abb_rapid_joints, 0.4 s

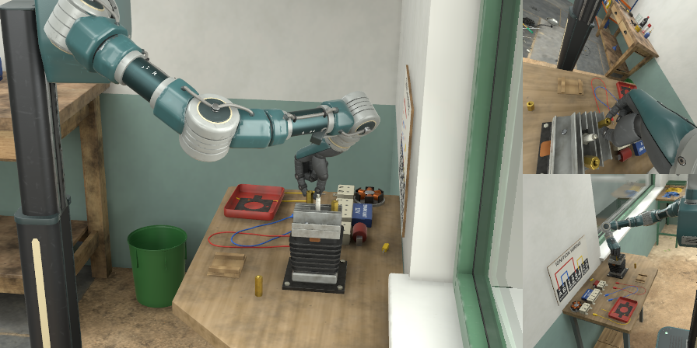R joints 57 27 -60 66 94 -99 -104, 524 -96 183, 0 1 -100, -74 67 0, 5, tips 15 32 124, 16 62 126, 7 43 74, -10 40 66, -22 39 60. Torso joints 876. Base. Camera 475 -1678 829, -3 93 -36, 100 4 0
MoveAbsJ [57.0,27.4,-60.2,66.1,94.3,-98.9,-104.2], vmax, fine, tool0;
g_MoveTo 5.4;
Set_thumb [14.8,32.1,124.3];
Set_index [15.5,61.5,125.7];
Set_middle [6.6,43.3,73.7];
Set_ring [-9.7,40.3,66.2];
Set_little [-21.6,39.4,59.5];
Set_torso [875.7];
Set_base [0.0,0.0,0.0];

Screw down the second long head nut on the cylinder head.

MoveAbsJ [54.2,31.7,-58.3,72.1,95.3,-90.5,-90.6], vmax, fine, tool0;
g_MoveTo 0.0;
Set_thumb [15.8,43.5,121.4];
Set_index [17.4,49.8,121.9];
Set_middle [6.6,43.4,70.7];
Set_ring [-9.7,40.3,63.2];
Set_little [-20.6,39.4,57.5];
Set_base [0.1,0.0,0.0];
